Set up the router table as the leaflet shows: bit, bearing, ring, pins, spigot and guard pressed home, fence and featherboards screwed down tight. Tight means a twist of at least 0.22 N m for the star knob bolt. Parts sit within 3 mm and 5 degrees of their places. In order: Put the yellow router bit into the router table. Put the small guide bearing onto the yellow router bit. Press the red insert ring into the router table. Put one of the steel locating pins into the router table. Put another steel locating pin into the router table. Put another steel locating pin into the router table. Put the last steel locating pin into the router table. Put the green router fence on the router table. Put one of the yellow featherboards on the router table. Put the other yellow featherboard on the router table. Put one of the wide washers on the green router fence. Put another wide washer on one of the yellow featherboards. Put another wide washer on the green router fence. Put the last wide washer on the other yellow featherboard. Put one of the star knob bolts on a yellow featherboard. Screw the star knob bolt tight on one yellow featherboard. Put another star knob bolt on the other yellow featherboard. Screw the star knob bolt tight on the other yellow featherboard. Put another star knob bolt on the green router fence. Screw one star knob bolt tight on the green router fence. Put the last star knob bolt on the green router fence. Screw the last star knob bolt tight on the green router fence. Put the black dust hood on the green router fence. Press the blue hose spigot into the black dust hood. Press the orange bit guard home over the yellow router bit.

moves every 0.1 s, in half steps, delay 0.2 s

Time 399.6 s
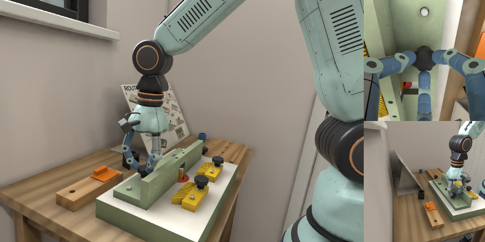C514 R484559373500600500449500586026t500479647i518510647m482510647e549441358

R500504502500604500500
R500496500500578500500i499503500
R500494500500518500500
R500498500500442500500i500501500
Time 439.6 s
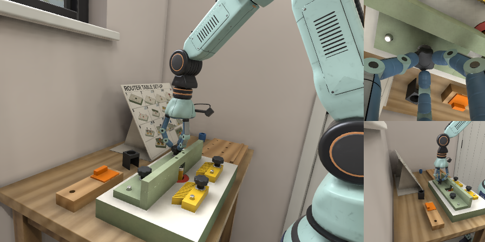C514 R503558414500600500440500420022t500483645i518510646m483510646e553441368

R502510500498616498500t500493503
R500508500500616500500t500496502
R500508500500618500500t500499501i501503502
R500508500500616500500t500502499i501504502
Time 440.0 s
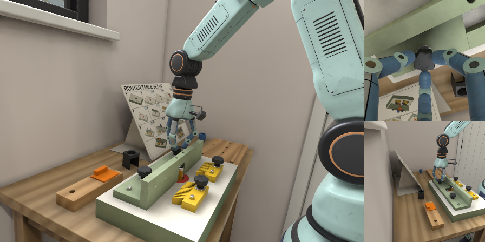C514 R503559414500600500400500493027t500477647i518509646m482512647e553441368

R500508502498618500500t500503499
R500508502498616500500i502505503m499499501
R500508502500616498500t500503499i502506503
R502508500500618498500m499499500
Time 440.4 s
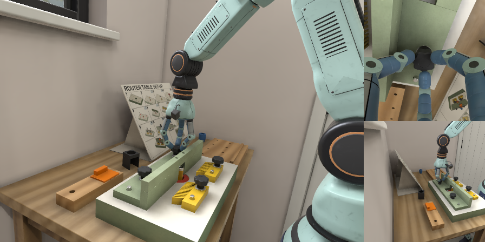C514 R503559414499600500430500572027t500477647i518508646m481511647e553441368

R502508500498616500500t500503499i502506502
R500506500498616500500t500503499m499499500
R500502500498602498500i499501500
R500494500500580500500t500504498
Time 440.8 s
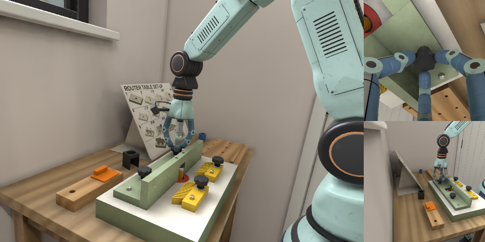C514 R503559414499600500509500600030t500478647i520514648m482511646e553441368

R500492500500522500500i498497498m499498500
R500496500500448500500t500503499m500498500
R500500502500406500500t500499501i499497499m501500500
R500500500502394500500t500498501
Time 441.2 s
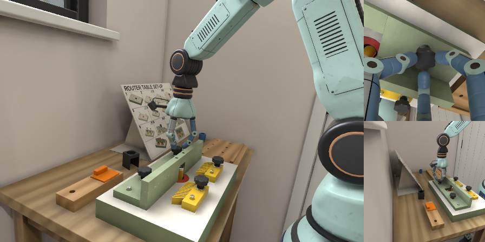C514 R503558414500600500541500591027t500481645i519513648m480510647e553441368

R500500500502392500500i500499500
R500500500500392500500
R500500500500392500500
R500500500500390500500
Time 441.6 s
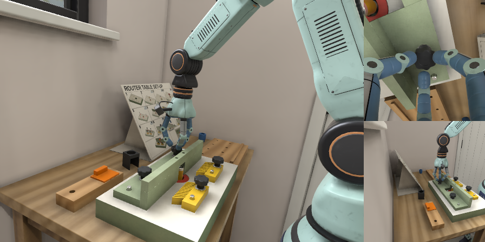C514 R503558414500600500463500593026t500479646i518511647m481510647e553441368

R500500500500392500500
R500500500500392500500
R500500500502390500500
R500500500502390500500
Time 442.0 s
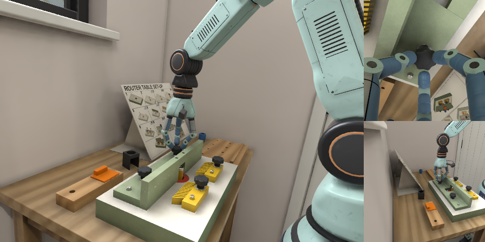C514 R503558414500600500407500536026t500479646i518511647m481510647e553441368

R500500500500392500500
R500500500500392500500
R500502500500392500500
R500504500502392500500
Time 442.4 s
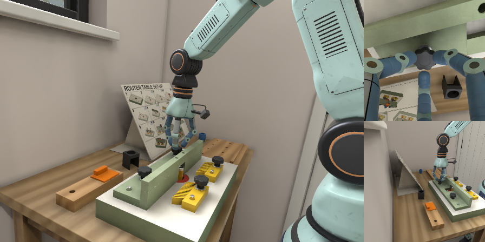C514 R503558414500600500411500455026t500479646i518511647m481510647e553441368

R500504500502420500500
R500502500500464500500
hold
R500500500
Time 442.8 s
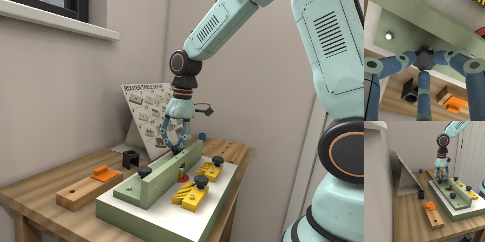C514 R503558414500600500457500410026t500479646i518511647m481510647e553441368

Rm501501499
R500504500500516500500
R500508500500540500500
R500508500500570500500m501500500
R500508500500598500500
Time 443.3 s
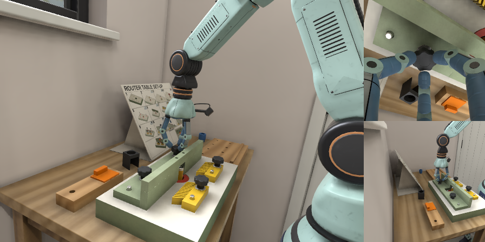C514 R503559414500600500454500411026t500479646i518511647m482511646e553441368

R500508500498614500500
R500506500498618500500i498501500m500498501
R500506500498620498500
R500508500498620498500t500500501
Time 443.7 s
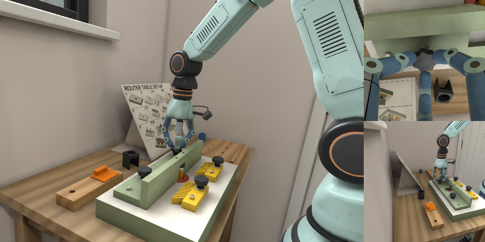C514 R503559414500600500409500459027t500479646i519510647m482512646e552441368

R500508500500618500500
R500506500500618500500
R500508500498618500500i497502500m499498500
R500508500498618500500
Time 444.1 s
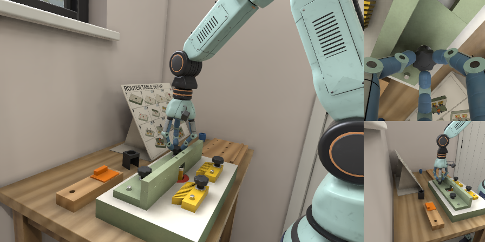C514 R503559414500600500417500556027t500479647i519510647m482511647e552441368

R500508500500620500500t500501500
R500508500500620500500
R502502500498602500500
R502496500498578500500t500501499
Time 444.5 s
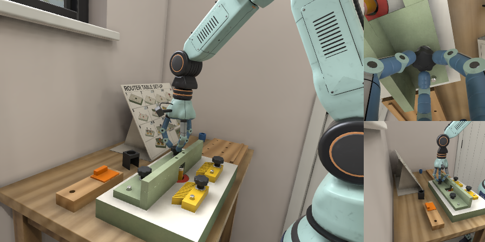C514 R503559414500600500481500598027t500478647i518510647m481510647e552441368

R500494500500518500500
R500496500502442500500
R500500500502396500500i500499500m501501500
R500500500500384500500t500499500i501499500
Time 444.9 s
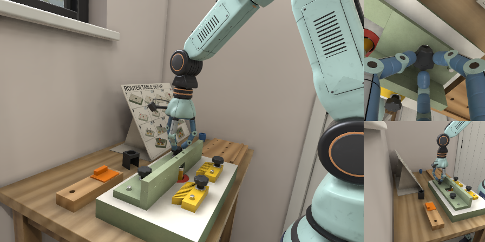C514 R503558414500600500531500595025t500479646i517512647m481509647e553441368

R500500500500382500500
R500500500500382500500
R500500500500380500500i501500500
R500500502500380500500
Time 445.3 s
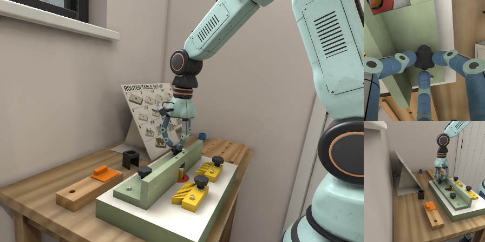C514 R503558414500600500451500587025t500479646i517511647m482510647e553441368

R500500500502384500500
R500500500502382500500
R500500500500382500500
R500500500500382500500
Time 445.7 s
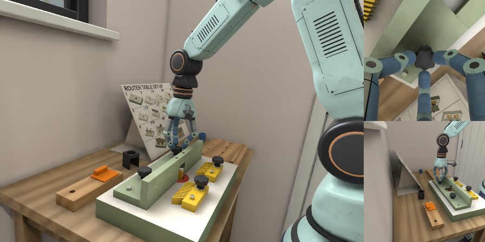C514 R503558414500600500401500515026t500479646i518511647m482510647e553441368

R500502500502382500500
R500504500502384500500
R500506500500428500500
R500510500500502500500
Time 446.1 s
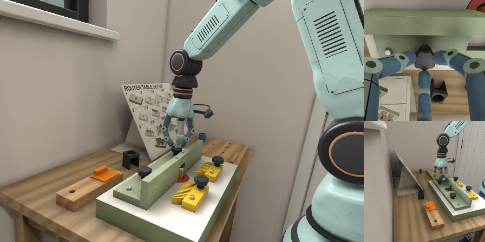C514 R503558414500600500426500433026t500479646i518511647m482510647e553441368

R500510500500562500500m500501500
R500508500498598500500
R500508500498614500500
R500506500498620498500i498500500m500499500
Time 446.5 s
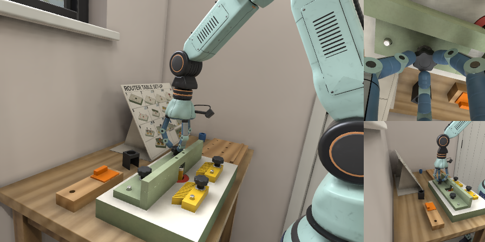C514 R503559414500600500433500425026t500478646i519510646m482511646e552441368

R500506500498620498500t500504499i493498498m504497499
R500508500500622500500t500505498i492497497m506496498
R502508500500620500500
R502508500498620500500t500505498
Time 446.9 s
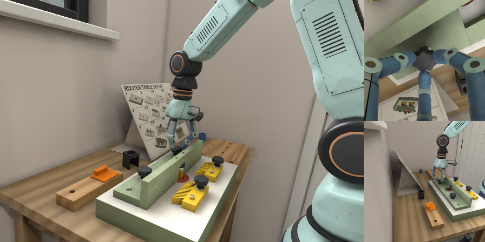C514 R503559414500600500400500503026t500478646i519509646m483510646e552442369

R500508500498620498500i493499498
R500508500498620498500
R500508500498620500500
R500508500500620500500
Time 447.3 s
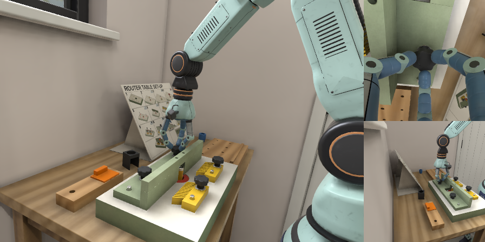C514 R503559414500600500440500580024t500479646i519508646m484510646e552441368

R500502500500606500500
R500496500498582500500
R500494500498552500500
Ri493498497m506496497
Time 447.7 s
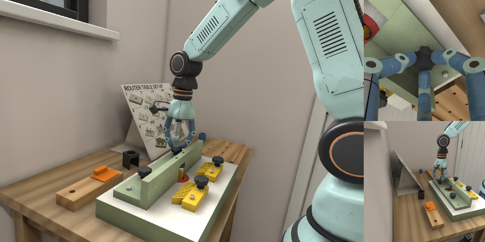C514 R503559414500600501520500598023t500480646i518508646m483510646e553441368

R500498498500506500500i496498498m504497497
Rt500496502i505503502m496501501
hold
R500500500500468500500t500496502
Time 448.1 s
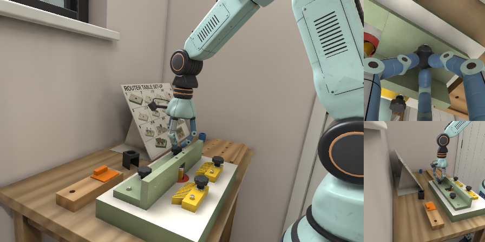C514 R503558414500600500542500591014t500484644i512507644m487508644e553441368

R500500500502420500500i502501501
R500502500502392500500
R500500500500384500500
R500500500500384500500
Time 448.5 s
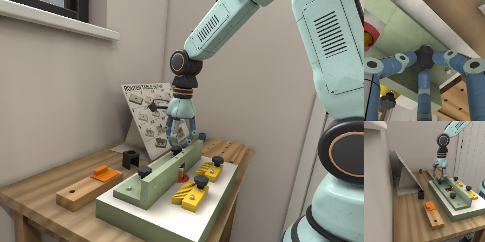C514 R503558414500600500515500599025t500479646i518511646m482510646e553441368

R500500500500382500500
R500500500500380500500
R500500502500382500500
R500500500502382500500
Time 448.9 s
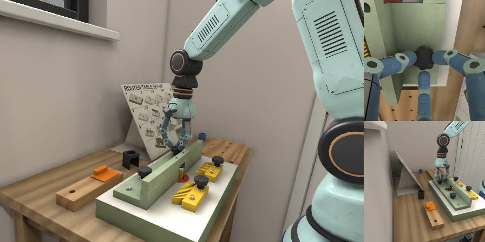C514 R503558414500600500432500574026t500479647i518510646m482510646e553441368

R500500500502382500500
R500500500500382500500
R500500500500384500500
R500502500502382500500
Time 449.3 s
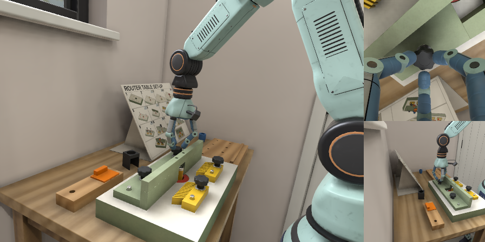C514 R503558414500600500402500482026t500479647i518510646m482510646e553441368

R500504500502382500500
R500506500500430500500
R500510500500502500500
R500510500500562500500
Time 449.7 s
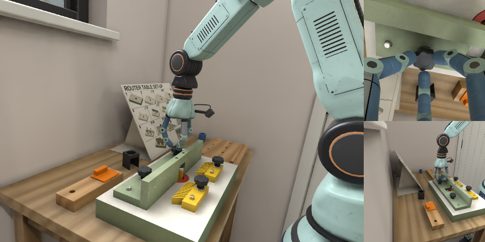C514 R503559414500600500443500418026t500479647i518510646m482510646e553441368

R500508500498598500500
R500508500498616500500
R500508500500620498500m500500501
R500508500500618498500i499501500
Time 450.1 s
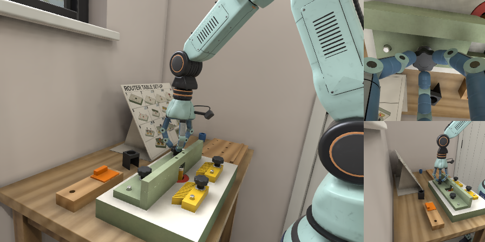C514 R503559414500600500420500440026t500479647i519510646m482511646e552441368

R500508500498620500500i499502501
R500508500498622500500
R500508500498620500500i498502501
R500508500500620500500
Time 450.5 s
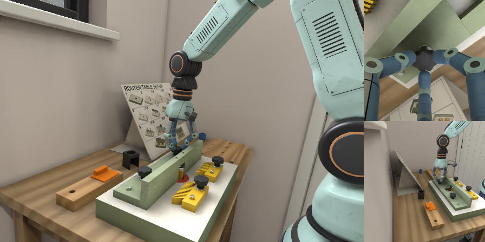C514 R503559414500600500403500525026t500479647i519509646m482511646e552442368

R500508500500620500500i498503500
R500508500498620500500m499500501
R500508500498620500500
R500504500500606500500
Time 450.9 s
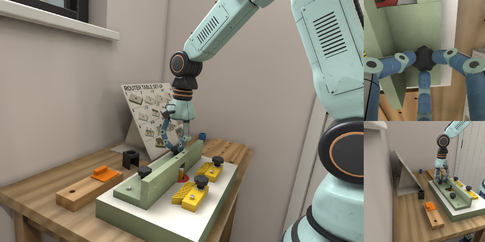C514 R503559414500600500459500591026t500479647i519510647m482510647e552441368

R500496500500580500500
R500494500500518500500
R500496500500442500500
R500498500500396500500i501499500m501500499
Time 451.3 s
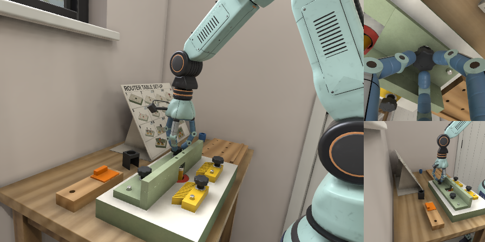C514 R503559414500600500533500594027t500479647i518512647m481511647e553441368

R500500502500386500500i501498500
R500500500500384500500
R500500500500382500500
R500500500502382500500
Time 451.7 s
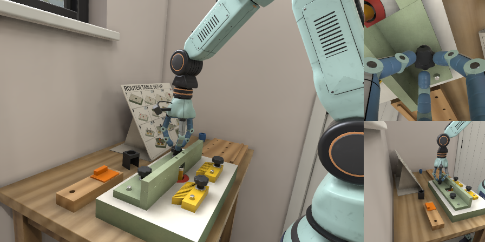C514 R503558414500600500471500596026t500479647i518511647m482511647e553441368

R500500500502382500500
R500500500500382500500
R500500500500382500500
R500502500502384500500
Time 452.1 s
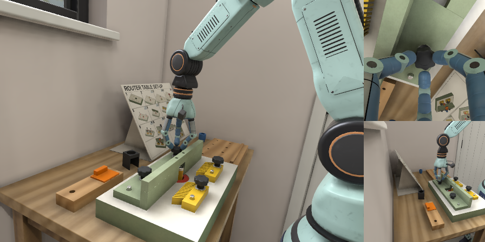C514 R503558414500600500407500537026t500479647i518511647m482511647e553441368

R500500500502382500500
R500502500500382500500
R500504500500384500500
R500504500502414500500
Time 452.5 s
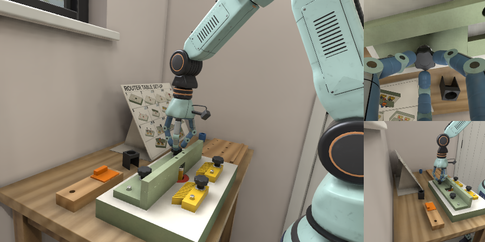C514 R503558414500600500413500450026t500479647i518511647m482511647e553441368

R500502500502462500500
R500500500500490500500
hold
hold
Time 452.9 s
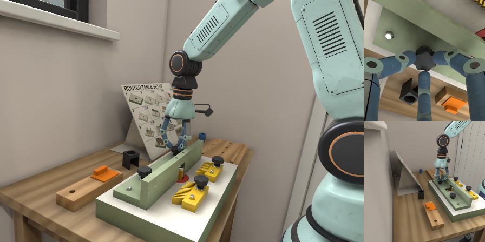C514 R503559414500600500458500409026t500479647i518511647m482510647e553441368

R500504500500516500500
R500508500500542500500i500499500
R500510500500572500500
R500508500498598500500
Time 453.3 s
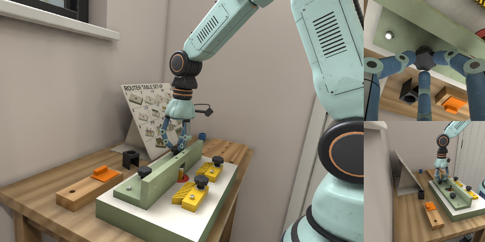C514 R503559414500600500454500411026t500479647i518511647m482511646e552441368

R500508500498614500500
R500508500500618498500m499499500
R500506500500618498500m499498501
R500508500498618500500
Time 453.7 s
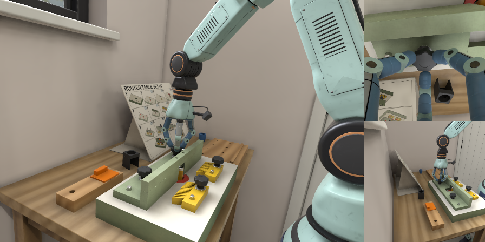C514 R503559414500600500408500460026t500479647i519510646m483512646e552442369

R500508500498620500500i498501500m499498501
R502508500498620500500t500501500
R500508500500618500500
R500508500500618500500
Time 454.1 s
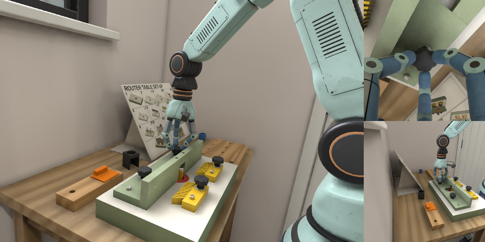C514 R503559414500600500411500546027t500478647i519510646m482511647e552442369

R500508500498620500500i498502501
R500508500498620500500t500502500m499499501
R500504500500604500500
R500496500500580500500m499499500
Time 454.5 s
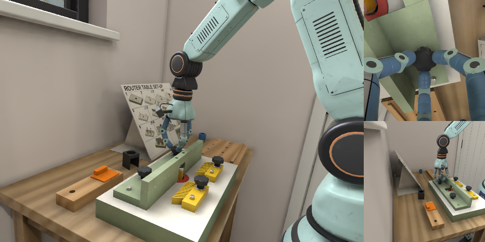C514 R503559414500600500481500598026t500478647i519510646m482511647e552442368

R500494500500518500500
R500498500500442500500i499501499
R500500500500396500500t500500499i500499500
R500500500500384500500t500499500i501499500m501501500
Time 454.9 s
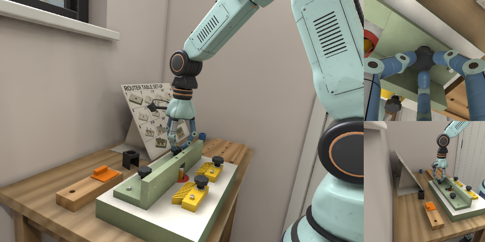C514 R503559414500600500531500595026t500480647i517512647m481510647e553441368

R500500500500382500500i501499500
R500500500502382500500
R500500500502382500500
R500500500500382500500
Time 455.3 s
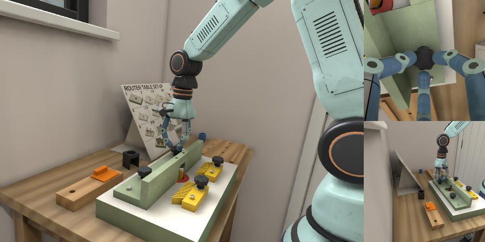C514 R503559414500600500451500587026t500479647i518511647m481510647e553441368

R500500500500382500500
R500500500500382500500
R500500500502382500500
R500500500502380500500
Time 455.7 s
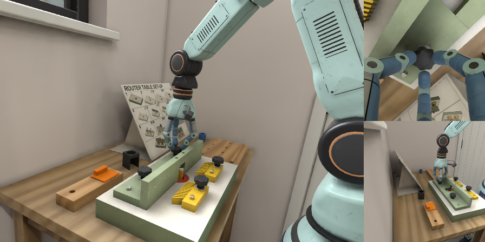C514 R503559414500600500401500515026t500479647i518511647m482511647e553441368

R500500500500384500500
R500504500500384500500
R500508500500428500500
R500510500500504500500
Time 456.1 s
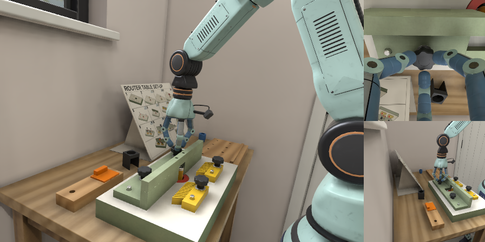C514 R503559414500600500426500433026t500479647i518511647m482511647e553441368

R500510500500562500500i501499500
R500508500500598498500
R502508500500616498500
R502508500500620500500
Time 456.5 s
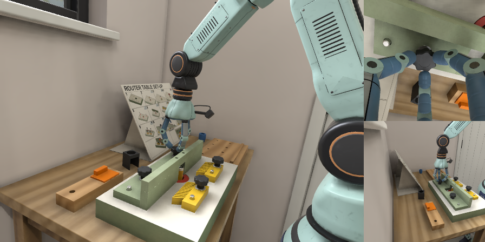C514 R503559414500600500434500425026t500479647i518511647m482511647e552442369

R500508500498620500500m499499500
R500508500498620500500
R500508500498622500500
R500508500500620500500i499500500
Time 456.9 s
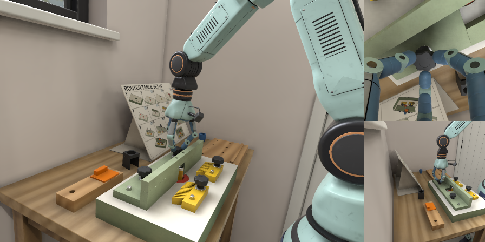C514 R503559414500600500400500502026t500479647i519510647m482511647e552442369

R500508500500620500500
R500508500498620500500m498499501
R500508500498620500500i499501500
R500508500500618500500t500501499
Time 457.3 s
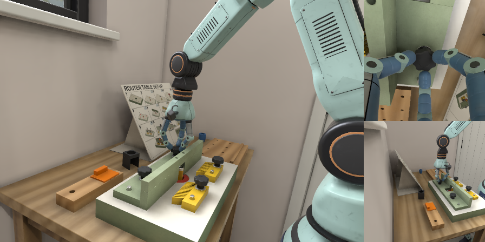C514 R503559414500600500440500580026t500478647i519510646m482511646e552442369

R500504500500604500500i499501500m499499500
R500496500500582500500
R500494500500552500500t500502500
R500496500500522500500
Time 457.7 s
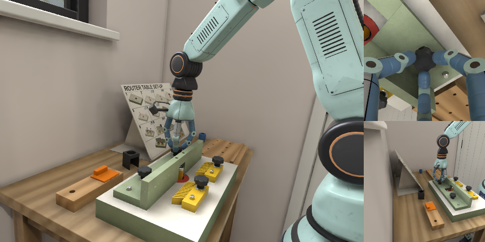C514 R503559414500600500520500598027t500478646i518510646m482511647e552442368

Rt500500501m501500500
Rm501501500
hold
R500500500500470500500
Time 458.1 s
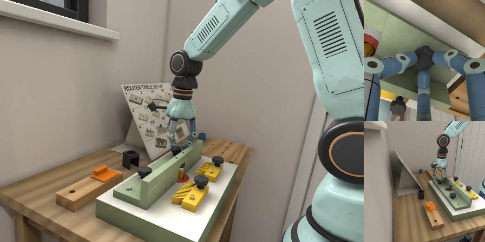C514 R503559414500600500542500591026t500480647i518511646m481510647e553441368

R500500500500420500500
R500500500500392500500i500499500
R500500500500384500500
R500500500500384500500
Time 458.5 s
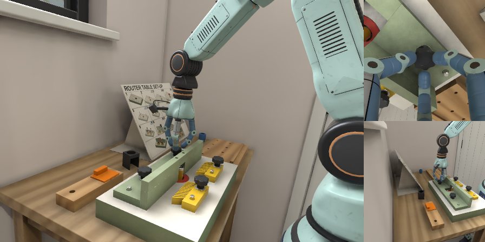C514 R503559414500600500504500600026t500479647i518511646m482511647e553441368

R500500500502382500500
R500500500502382500500
R500500500500382500500
R500500500500384500500
